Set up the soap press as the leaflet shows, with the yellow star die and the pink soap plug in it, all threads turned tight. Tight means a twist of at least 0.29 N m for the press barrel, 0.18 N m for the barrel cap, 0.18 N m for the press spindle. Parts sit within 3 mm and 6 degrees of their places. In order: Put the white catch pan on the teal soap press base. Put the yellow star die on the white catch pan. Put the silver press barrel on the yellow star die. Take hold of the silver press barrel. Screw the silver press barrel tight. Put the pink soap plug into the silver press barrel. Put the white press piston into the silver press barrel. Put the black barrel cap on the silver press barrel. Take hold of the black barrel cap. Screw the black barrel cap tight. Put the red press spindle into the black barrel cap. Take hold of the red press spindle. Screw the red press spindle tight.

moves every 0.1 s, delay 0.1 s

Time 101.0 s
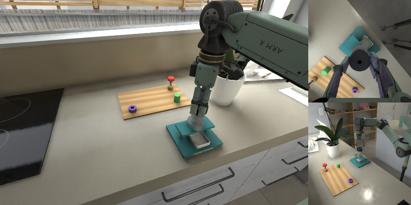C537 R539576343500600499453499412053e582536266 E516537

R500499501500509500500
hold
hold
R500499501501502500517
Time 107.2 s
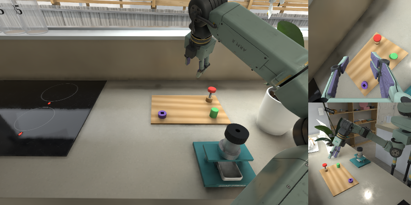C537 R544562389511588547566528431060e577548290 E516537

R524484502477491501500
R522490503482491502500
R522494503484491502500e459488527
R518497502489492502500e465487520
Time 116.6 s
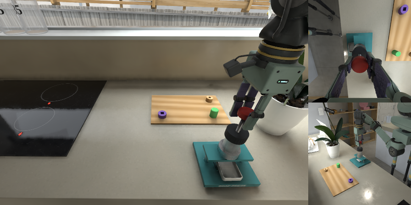C537 R558563316499600500511500599035e589543241 E516537

R500501500500554500500e500501501
R500501500500554500500e501502501
R500500500500553500500e501501500
R500500499500552500500e500500499
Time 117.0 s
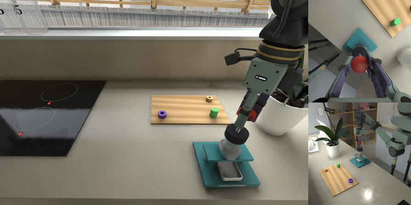C537 R558563316499600500578500562035e589543241 E516537

R500500499500554500500e499498498
R500500499500553500500e500501501
R500500499500552500500e501502502
R500500499499553500500e500500501
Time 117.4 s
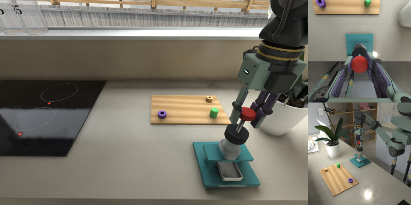C537 R558563316500600501600500490035e589543241 E516537

R500500499500554500500e499498500
R499500499500553500500e499498499
R499499499500554500500e500500501
R499499499500553500500e501501502
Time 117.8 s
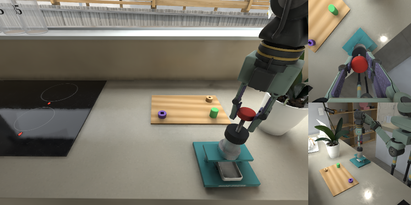C537 R558564316500600501564500423035e589543241 E516537

R499499499500553500500e500500501
R499499499500553500500e499498500
R499499499500553500500e500500502
R499499499500553500500e500500502
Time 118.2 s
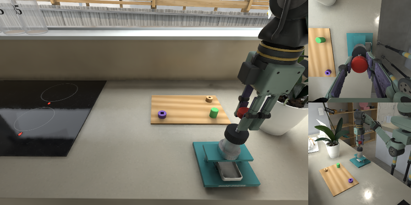C537 R558564316500600500492500400035e589543241 E516537

R499499500500550500500e499498500
R499499500500532500500
R499498500500511500500
hold
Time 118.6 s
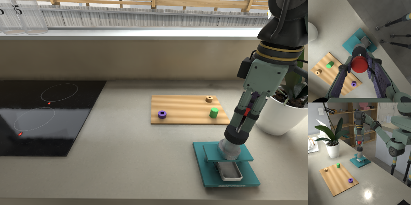C537 R558564316501600500433500426035e589543241 E516537

hold
R499499500500500500514
hold
hold
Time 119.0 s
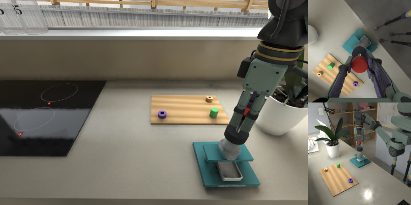C537 R558564316501600500431500428035e588542241 E516537

hold
hold
hold
R500499500500496500500
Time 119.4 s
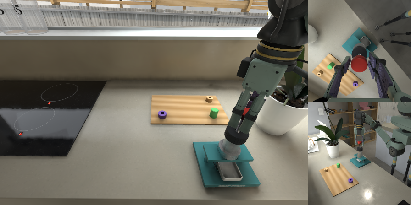C537 R558564316501600500431500427049e588542241 E516537

R500500500500477500500e502504503
R500500500500457500500e502504502
R500500500500448500500e501502500
R500500500500446500500e500500500
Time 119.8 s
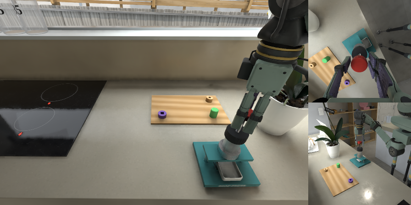C537 R558563316501600500458500409049e589543242 E516537

R500500500500445500500e499499499
R500500500500446500500e499499499
R500500500500445500500e500500500
R500500500500446500500e500499500
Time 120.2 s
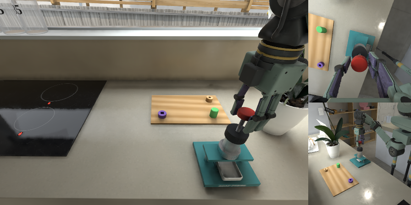C537 R558563316501600500536500407049e589543241 E516537

R500500500500445500500e500499500
R500500500500445500500e500500500
R500500500500446500500e499500500
R500500500500445500500e499499500
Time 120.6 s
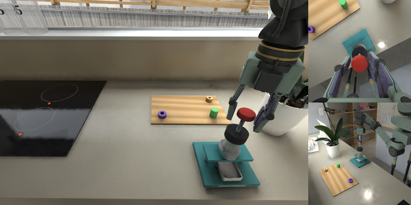C537 R558564316500600501591500459049e589544241 E516537

R500500500500445500500e500500500
R500500500500446500500e500499500
R500501500500445500500e500500500
R500500500500446500500e500500501
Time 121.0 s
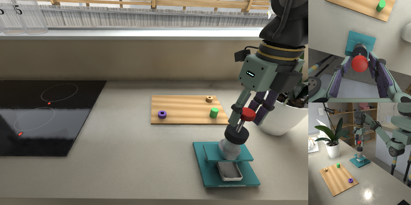C537 R558563316500600501592500538049e589543241 E516537

R500500500500446500500e501502502
R500500500500446500500e499499500
R500500500500446500500e499498500
R500500500500446500500e500500501
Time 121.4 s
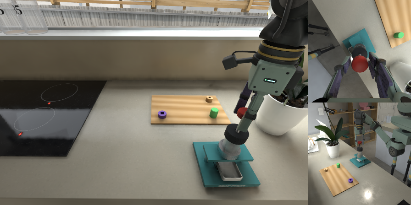C537 R558563316499600500537500593049e589544241 E516537

R500500500500446500500e502504504
R500500500500445500500e503506505
R500500500500446499500e501502504
R500500499500446499500e500500501
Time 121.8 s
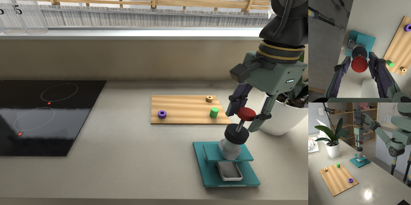C537 R558563316499600500459500591049e590545243 E516537

R500500499500445500500e500500500
R500500500499445500500e500499500
R500500500500446500500e499498500
R500500500500450500500e499499500
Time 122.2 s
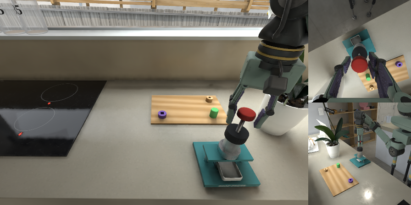C537 R558564316500600500406500534049e590545243 E516537

R500500500500467500500
Re500499501
R500500500500498500500
R500500500500500500460
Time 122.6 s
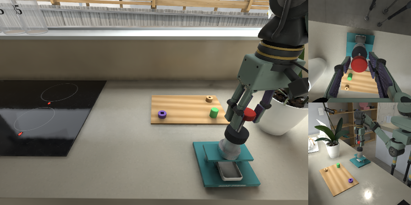C537 R558563316500600500401500486049e590545243 E516537

R500500500500500500460
R500500500500500500460
R500500500500500500460
hold
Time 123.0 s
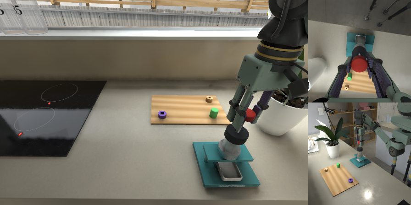C537 R558564316500600500401500486036e590545243 E516537

hold
hold
hold
R499500500500523500500e496493494
R499500500500545500500e496493494
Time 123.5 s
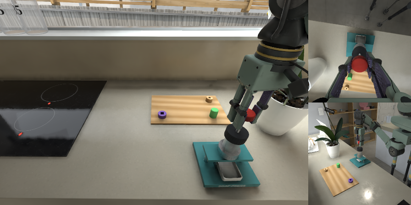C537 R558564316500600500401500486035e590545243 E516537

R499500500500554500500e499498498
R499500500500553500500e500500500
R499500500500554500500e500500499
R499500500500555500500e501502500
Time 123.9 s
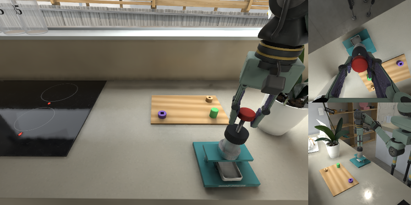C537 R558564316500600499416500554035e589543241 E516537

R499500500500554500500e501501500
R499500500500554500500e500500499
R499500500500555500500e500501499
R500500500500554500500e501502500
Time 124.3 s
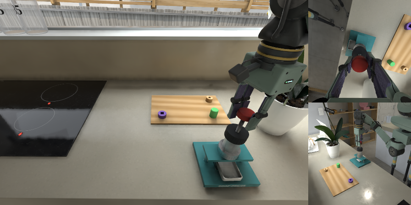C537 R558564316499600500481500598035e589543241 E516537

R500500500500555500500e500500499
R499500500500555500500e499498498
R499500500500554499500e500500500
R500500499500554500500e501502501
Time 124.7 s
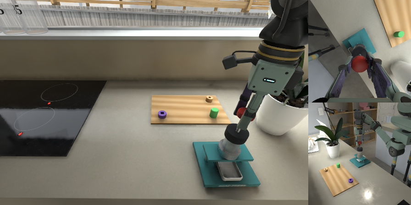C537 R558564316499600500557500582035e589543241 E516537

R500500499500554500500e500500499
R499500499500555500500e499498499
R499500499500555500500e501501501
R499500499500555500500e501501501
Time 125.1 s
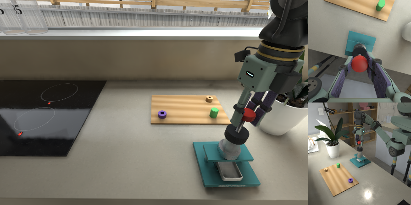C537 R558564316500600501598500517035e589543241 E516537

R499500499500554500500e499499500
R499501499500554500500e500501501
R499501499500555500500e500501501
R499501499500555500500e500500500
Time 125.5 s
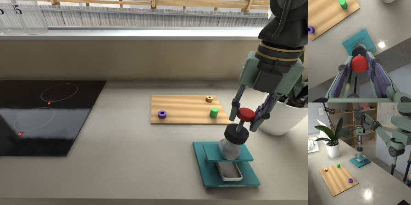C537 R558564316500600501581500441035e589543241 E516537

R499501499500554500500e499498499
R499501499500555500500e500500501
R499501499500555500500e501502502
R499501499500553500500e500500501
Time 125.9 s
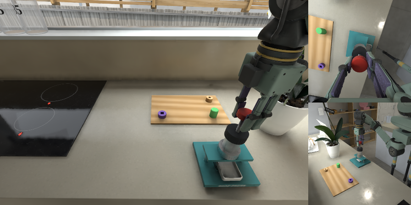C537 R558564316501600501513501401035e589543241 E516537

R499501499500554500500e499499500
R499501500500551500500e500500501
R499501500500532500500
R499501500500513500500
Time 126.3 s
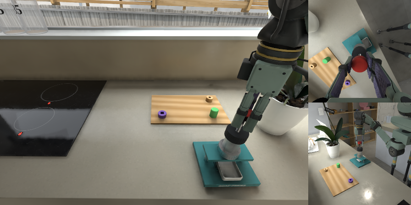C537 R558564316501600500441500420035e589543241 E516537

hold
hold
R499500500500499500514
hold
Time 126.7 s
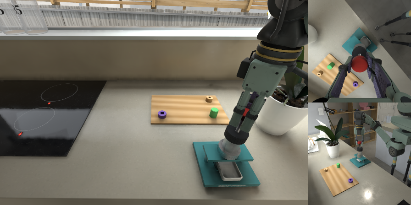C537 R558564316501600500431500427035e588543241 E516537

hold
hold
hold
hold
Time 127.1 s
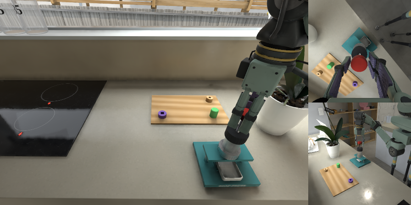C537 R557564316501600500432500427049e588543241 E516537

R500500500500496500500
R500500500500478500500e501502501
R500501500500458500500e501502500
R500501500500448500500e501502501
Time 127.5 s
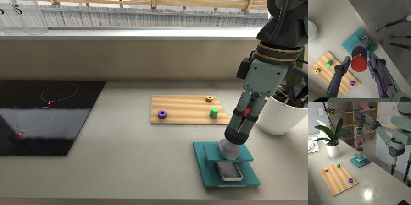C537 R558564316501600500442500418049e589543241 E516537

R500500500499446500500e500500499
R500500500499445500500e499498499
R500500500500445500500e500500500
R500500500500446500500e500500498
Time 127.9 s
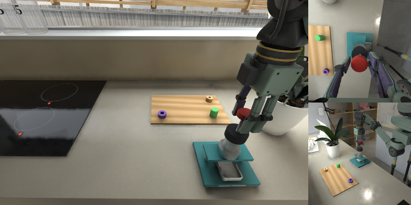C537 R558564316501600500517500401049e589543241 E516537

R500500500500445500500e500500499
R500500500500446500500e501501500
R500500500500446500500e501502500
R500500500500445500500e499499499
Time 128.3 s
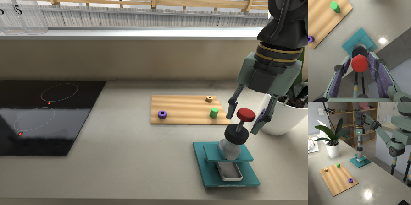C537 R558564316500600501582500443049e589544241 E516537

R500500500499446500500e500500500
R500500499499446500500e501501501
R500500500500446500500e500500499
R500500500500445500500e499499499
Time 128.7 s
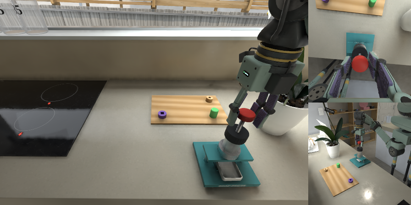C537 R558564316500600500598500519049e589544241 E516537

R500500500500447500500e500500500
R500500500500447500500e501501501
R500500500500446500500e500500500
R500500500500445500500e499499500
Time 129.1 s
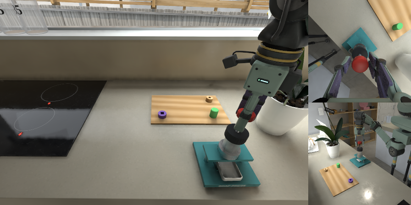C537 R558564316500600500555500584049e589544241 E516537

R500500500499445500500e499498499
R500500500499445500500e499498500
R500500500500445500500e500500500
R500500500500445500500e501502501
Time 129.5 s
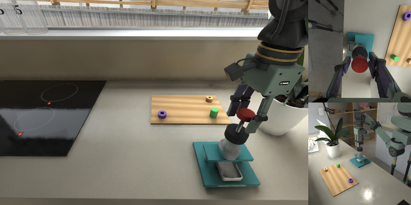C537 R558564316500600500479500598049e589543241 E516537

R500500500500446500500e500499500
R500500500500446500500e499498500
R500500500500446500500e502504504
R500500500500445500500e504508507
